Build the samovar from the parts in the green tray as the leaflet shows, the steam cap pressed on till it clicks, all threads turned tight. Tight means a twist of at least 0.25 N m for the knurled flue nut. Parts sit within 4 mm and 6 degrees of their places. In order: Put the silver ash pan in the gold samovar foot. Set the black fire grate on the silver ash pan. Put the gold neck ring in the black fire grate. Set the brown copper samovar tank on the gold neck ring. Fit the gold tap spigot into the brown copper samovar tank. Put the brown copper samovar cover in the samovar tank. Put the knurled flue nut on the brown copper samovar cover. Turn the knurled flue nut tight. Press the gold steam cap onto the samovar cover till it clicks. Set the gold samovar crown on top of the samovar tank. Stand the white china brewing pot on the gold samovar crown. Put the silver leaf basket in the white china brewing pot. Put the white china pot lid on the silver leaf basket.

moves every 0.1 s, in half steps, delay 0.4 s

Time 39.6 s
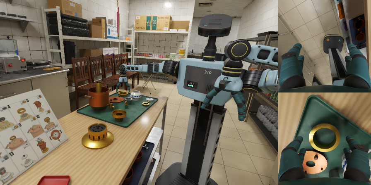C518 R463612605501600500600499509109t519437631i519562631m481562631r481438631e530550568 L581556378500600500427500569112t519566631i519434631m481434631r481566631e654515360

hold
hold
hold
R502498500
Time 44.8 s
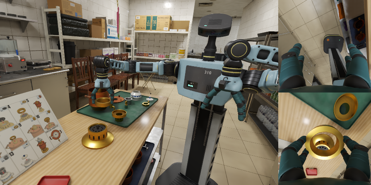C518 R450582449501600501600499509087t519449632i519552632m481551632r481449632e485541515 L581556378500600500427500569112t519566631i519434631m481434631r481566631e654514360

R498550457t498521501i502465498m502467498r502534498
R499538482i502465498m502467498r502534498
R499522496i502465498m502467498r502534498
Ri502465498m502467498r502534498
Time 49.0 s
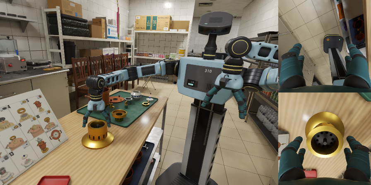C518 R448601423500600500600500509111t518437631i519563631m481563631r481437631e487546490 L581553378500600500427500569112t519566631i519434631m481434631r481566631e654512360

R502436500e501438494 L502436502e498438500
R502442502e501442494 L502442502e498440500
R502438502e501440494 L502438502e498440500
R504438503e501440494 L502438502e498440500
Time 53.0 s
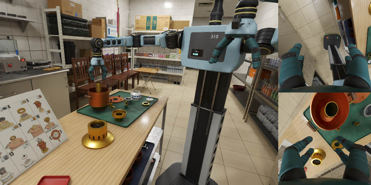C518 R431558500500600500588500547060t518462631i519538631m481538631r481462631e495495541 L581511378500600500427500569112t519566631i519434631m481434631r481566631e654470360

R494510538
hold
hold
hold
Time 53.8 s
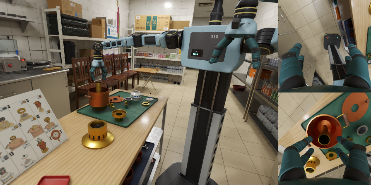C518 R426563520500600500584500555060t518462631i519538631m481538631r481462631e497494545 L581511378500600500427500569112t519566631i519434631m481434631r481566631e654470360

R504496499
hold
R504496499
R504498499
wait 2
R504504501
R502512500
R502522498
R502532498
R502542498
R502548500
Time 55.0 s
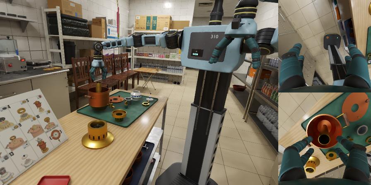C518 R426564520500600500584500555060t518462631i519538631m481538631r481462631e497494545 L581511378500600500427500569112t519566631i519434631m481434631r481566631e654470360

R502548500
R504544501
R504534501
R504526501
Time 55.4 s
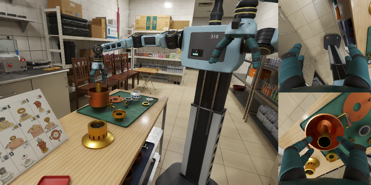C518 R426569519500600500584500555060t518462631i519538631m481538631r481462631e497495544 L581511378500600500427500569112t519566631i519434631m481434631r481566631e654470360

hold
hold
hold
hold
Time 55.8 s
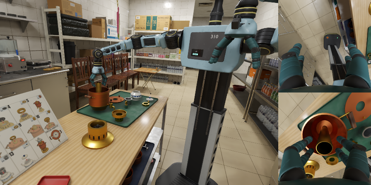C518 R426576520500600500584500555060t518462631i519538631m481538631r481462631e496497543 L581511378500600500427500569112t519566631i519434631m481434631r481566631e654470360

hold
Rt500512500i500488500m500488500r500512500
hold
Rt500512500i500488500m500488500r500512500
Rt500513500i500487500m500487500r500512500
Rt500513500i500487500m500487500r500513500
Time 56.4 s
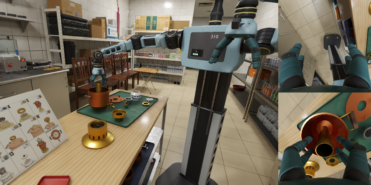C518 R426577520500600500584500555060t518462631i519538631m481538631r481462631e496498542 L581511378500600500427500569112t519566631i519434631m481434631r481566631e654470360

Rt500503499i500495499m500495499r500505499
Rt500510495i500484493m500484493r500516493
Rt500518491i500472486m500473486r500526487
Rt500520490i500470484m500472485r500528485
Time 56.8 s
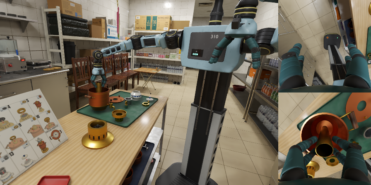C518 R426577520500600500584500555032t518477631i519525632m481525632r481475631e496498542 L581511378500600500427500569112t519566631i519434631m481434631r481566631e654470360

Ri500472485r500526486
R504490501t499517492
R504478501r500526487
R505460493t499516493
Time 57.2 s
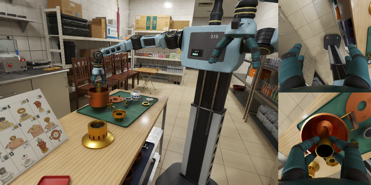C518 R426578520500600500584500555021t519482630i519518630m481517630r481482630e496498542 L581511378500600500427500569112t519566631i519434631m481434631r481566631e654470360

R509438481500498500500t499519491i500468482m500470483r500530483
R514420460498496500500t499522489i500465478m500466480r500534480
R522410437498494500500t499524487i500461474m500463476r500537476
R528406411500492500500
R531418389500490500500t499524488
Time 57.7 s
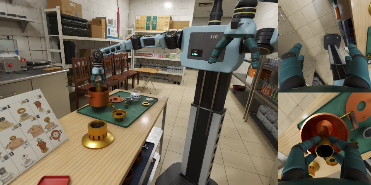C518 R426576519500600500584500555019t519483629i519518630m481517630r481483630e496498543 L580511378500600500427500569112t519566631i519434631m481434631r481566631e654470360

R533432376500488500500
R534446370498488500500
R536450366498488500500
R538452366498488500500e470510443
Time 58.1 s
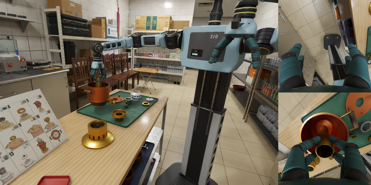C518 R428564510500600500582500557018t520484629i519517630m481516630r481483630e496495544 L581511378500600500427500569112t519566631i519434631m481434631r481566631e655470360

R538452366500488500500e470510433
R538454366500488500500e469508425
R536454366500488500500e470506417
R536454366498488500500e471508409
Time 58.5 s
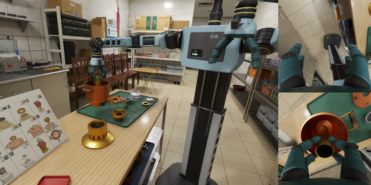C518 R433557490500600500578500562017t520484629i519517630m481516630r481483630e493497539 L580511378500600500427500569112t519566631i519434631m481434631r481566631e654470360

R536456366498488502500e475502407
R539462364498488502500
R541470365500488502500
R541476363500488500500
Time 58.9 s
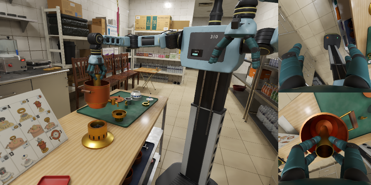C518 R437551469501600500574499567017t520484629i519517630m481516630r481483630e489498529 L580511378500600500427500569112t519566631i519434631m481434631r481566631e654470360

R538484366500488500500
R538494370500488500500t498522489i501462474m501464476r501537476
R533506386498490502500i501462474m501464476r501537476
R528520411498492502500i501462474m501464476r501537476
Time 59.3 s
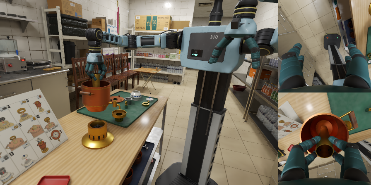C518 R442547448500600500569500572017t520484629i519517630m481516630r481483630e485499514 L580511378500600500427500569112t519566631i519434631m481434631r481566631e654470360

R521528440i501462474m501464476r501537476
R515528470i501462474m501464476r501537476
R508520489500498502500i501462474m501464476r501537476
Ri502462474m502464476r502537476
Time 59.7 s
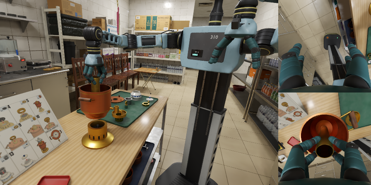C518 R447547428501600500565499576017t520484629i519517630m481516630r481483630e485499497 L580511378500600500427500569112t519566631i519434631m481434631r481566631e654470360

Ri502462474m502464476r502537476
Ri502462474m502464476r502537476
Ri502462474m502464476r502537476
Ri502462474m502464476r502537476
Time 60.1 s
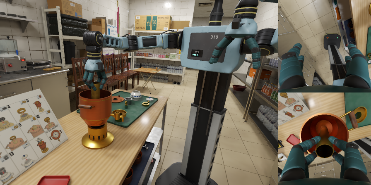C518 R448553423500600500564500577017t520484629i519517630m481516630r481483630e486501490 L581511378500600500427500569112t519566631i519434631m481434631r481566631e654470360

Ri502462474m502464476r502537476
Ri502462474m502464476r502537476
Ri502462473m502464475r502537475
R505490505i502462473m502464475r502537475
Ri502462474m502464476r502537476
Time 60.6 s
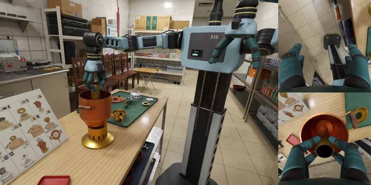C518 R448553422500600500563500577017t520484629i519517630m481516630r481483630e486501490 L581511378500600500427500569112t519566631i519434631m481434631r481566631e654470360

Ri502462474m502464476r502537476
Ri502462474m502464476r502537476
R506490503i502462474m502464476r502537476
Rt498522490i502462474m502464476r502537476
Ri502462474m502464476r502537475
Ri502462474m502464476r502537475
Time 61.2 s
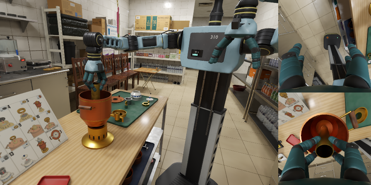C518 R448553423500600500564500577017t520484629i519517630m481516630r481483630e486501490 L581511378500600500427500569112t519566631i519434631m481434631r481566631e654470360

R508496503498502498500i502462474m502464476r502537475
R508502503499504496500i502462474m502464476r502537475
R508510501i502462474m503464476r502537475
R506514501i502462474m503464476r503537475
R506514503i503462474m503464476r503537475
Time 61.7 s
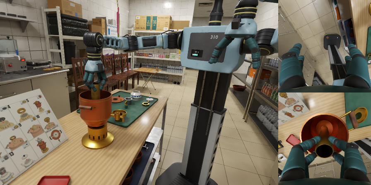C518 R448553423500600500564500577018t520483629i519517630m481516630r481483630e486501490 L581511378500600500427500569112t519566631i519434631m481434631r481566631e654470360

R506510503i503462474m503464476r503537475
R506504503i503462474m503464476r503537475
Ri503462474m503464476r503537475
Ri503462474m503464476r503537475
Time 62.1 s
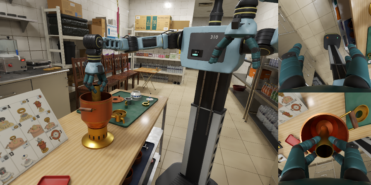C518 R449556423502600500565499576018t520483629i519517630m481516630r481483630e487502490 L581511378500600500427500569112t519566631i519434631m481434631r481566631e654470360

Ri503462474m503464476r503537475
Ri503462474m503464476r503537475
Ri503462474m503464476r503537475
R504500503t499517493i502469482m502471484r502530483
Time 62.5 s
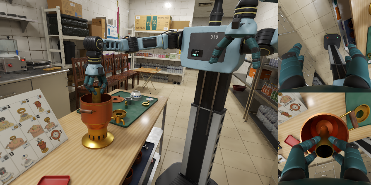C518 R449558423502600500565499576018t520483629i519517630m481516630r481483630e487503490 L581511378500600500427500569112t519566631i519434631m481434631r481566631e654470360

Rt499506498i501489496m501489496r501511496
Rt500499500i500501500m500501500r500499500
Rt500497500i500503500m500503500r500497500
Rt500496500i500505500m500505500r500496500
Rt499482501i500518500m500519500r500483500
Rt499479501i500521500m500522500r500480500
Rt499485501i500514501m500515501r500485501
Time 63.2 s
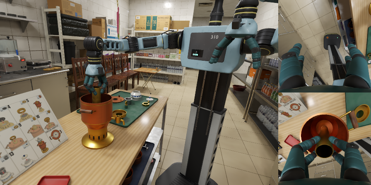C518 R449558423502600500565499576020t520482629i519518630m481517630r481481630e487503490 L581511378500600500427500569112t519566631i519434631m481434631r481566631e654470360

Rt499496501i500505501m500505501r500494501
hold
R502496502t500502500i500499500r500501500
R502484502
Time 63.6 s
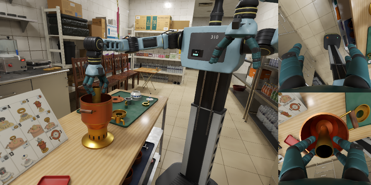C518 R449558423502600500565499576049t519467630i519532630m481532630r481468630e487503490 L581511378500600500427500569112t519566631i519434631m481434631r481566631e654470360

R502468500
R502444500
R503426507500504500500
R508416527502520502500
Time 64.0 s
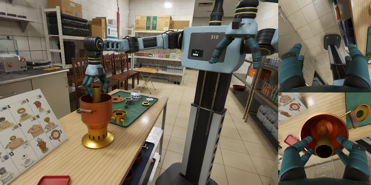C518 R449558423502600500565499576058t519463631i519537631m481537631r481462631e487503490 L581511378500600500427500569112t519566631i519434631m481434631r481566631e654470360

R514418555502540502500
R521438586504564503500
R528464611504580503500
R530496626506590501500
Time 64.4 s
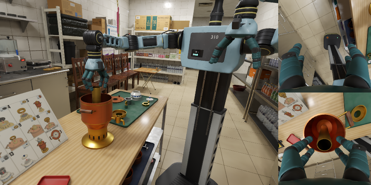C518 R449550423502600499566499575058t519463631i519537631m481537631r481463631e486501490 L581511378500600500427500569112t519566631i519434631m481434631r481566631e654470360

R531524630508594501500
R531548630508596499500
R532564626508596499500
R530574626509594497500
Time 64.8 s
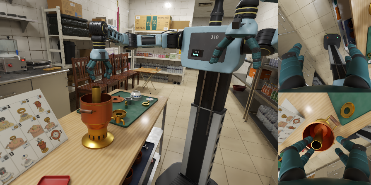C518 R452541435499600500586500551058t519463631i519537631m481537631r481463631e484498502 L581511378500600500427500569112t519566631i519434631m481434631r481566631e654470360

R530578626509594497500
R530580626509592497500
R530580626507592497500
R530580626507592495500
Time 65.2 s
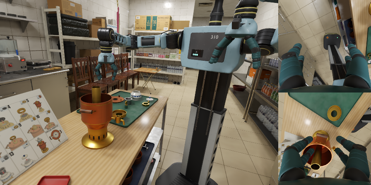C518 R456548455499600504600500503058t519463631i519537631m481537631r481463631e486499521 L581511378500600500427500569112t519566631i519434631m481434631r481566631e654470360

R530578624507592495500
R530578624505592493500
R530578624505592495500
R530578624505592493500
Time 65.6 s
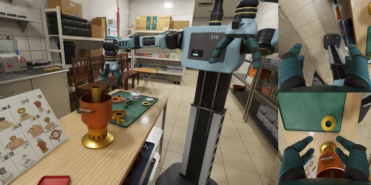C518 R460560474503600507589500455058t519463631i519537631m481537631r481463631e492498536 L581511378500600500427500569112t519566631i519434631m481434631r481566631e654470360

R530578624505592495500
R528580622503590494500
R527582619503588494500
R527586615501584494500
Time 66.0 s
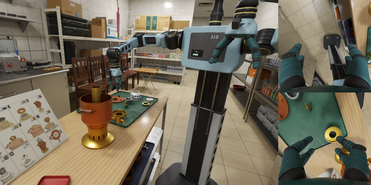C518 R465573492510599506558500418058t519463631i519537631m481537631r481463631e499494548 L581511378500600500427500569112t519566631i519434631m481434631r481566631e654470360

R524586611501580494500
R524582599501572496500
R519570586501562496500
R516556567500548498500
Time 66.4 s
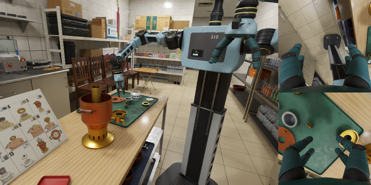C518 R469586511515599502513500401058t519463631i519537631m481537631r481463631e505488554 L581511378500600500427500569112t519566631i519434631m481434631r481566631e654470360

R513540548500534498500
R508524529500520500500
hold
hold
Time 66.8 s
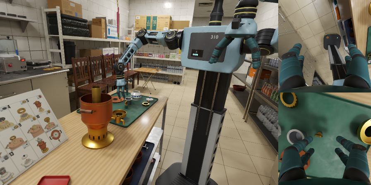C518 R473598525518598495475500403058t519463631i519537631m481537631r481463631e506487555 L581511378500600500427500569112t519566631i519434631m481434631r481566631e654470360

hold
hold
hold
hold
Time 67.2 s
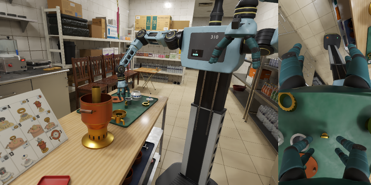C518 R473602530518598493464500407058t519463631i519537631m481537631r481463631e506488555 L581511378500600500427500569112t519566631i519434631m481434631r481566631e654470360

R502500498
R501500496
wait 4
R502498498500492500500t500505500i500496500m500496500r500505500
R503496494500480500500t500508499i500487498m500488498r500513498
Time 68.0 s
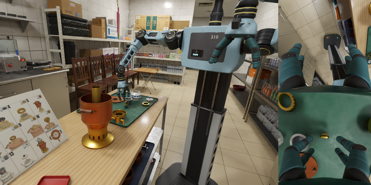C518 R473603530518598493464500407058t519463631i519537631m481537631r481463631e506489555 L581511378500600500427500569112t519566631i519434631m481434631r481566631e654470360

R504492488500464500500t500504500i500496500m500496500r500504500
R503488482500450500500t500511498i500484497m500484497r500516497
R503484478500434500500t500499501i500503501m500503501r500497501e498508500
R502482474500420500500t500497501
R502482470500410500500
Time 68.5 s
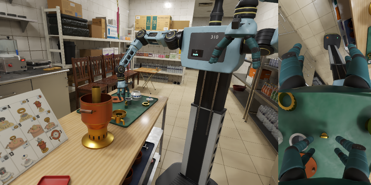C518 R473603530518598494467500406050t519467631i519533631m481533631r481467631e506489555 L581511378500600500427500569112t519566631i519434631m481434631r481566631e654470360

R502482470500406500500m500504500
R503484468500404500500
R503486468500404500500
R505488466500404500500
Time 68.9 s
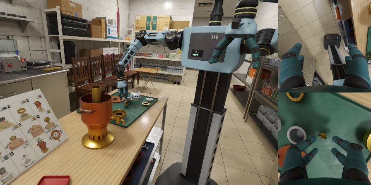C518 R473601527519598500498500400042t519470631i519528631m481529631r481472631e506489555 L581511378500600500427500569112t519566631i519434631m481434631r481566631e654470360

R505488468500404502500
R505490468500404502500
R505492468500402502500
R505496468500402500500
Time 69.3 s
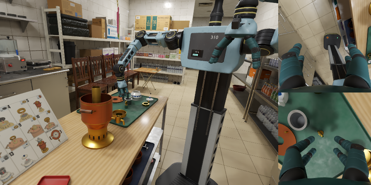C518 R473598522517598509547500412048t519468631i519532631m481532631r481468631e504490554 L581511378500600500427500569112t519566631i519434631m481434631r481566631e654470360

R505500468500404500500
R504502470500404500500
R504504470500404500500
R504506470500404500500
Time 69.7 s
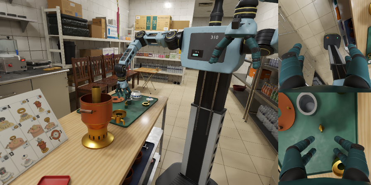C518 R473597517510598516584500446048t519468631i519532631m481533631r481468631e504491553 L581511378500600500427500569112t519566631i519434631m481434631r481566631e654470360

R505506468500404500500
R504508470500404502500
R504510470500404502500
R504512472500404502500
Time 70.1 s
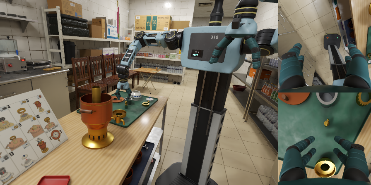C518 R474597513501598519600500495048t519468631i519532631m481533631r481468631e502492552 L581511378500600500427500569112t519566631i519434631m481434631r481566631e654470360

R504514472500408500500
R506514477500416500500
R505512479500428500500
R505508482500444500500
